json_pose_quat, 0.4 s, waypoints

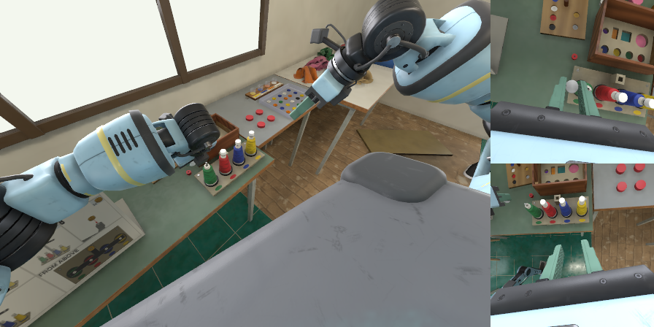R 414 -353 1123, 45 20 -87, 42 -91 1, 32. L 529 -61 979, 48 13 -87, 26 -97 -1, 21. Base. Head -30 50. Camera 153 -39 1363, 56 -32 -77, -50 -87 0
{"right": {"position": [0.414, -0.353, 1.123], "rotation": [0.049, -0.945, -0.208, -0.249], "gripper": 0.032}, "left": {"position": [0.529, -0.061, 0.979], "rotation": [0.037, -0.958, -0.123, -0.256], "gripper": 0.021}, "base": [0.000, 0.000, 0.000], "head": [-0.525, 0.873]}

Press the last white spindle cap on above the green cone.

{"right": {"position": [0.415, -0.353, 1.122], "rotation": [0.047, -0.945, -0.202, -0.252]}, "left": {"position": [0.541, -0.105, 0.963], "rotation": [0.028, -0.957, -0.125, -0.261], "gripper": 0.000}, "base": [0.000, -0.001, 0.000]}
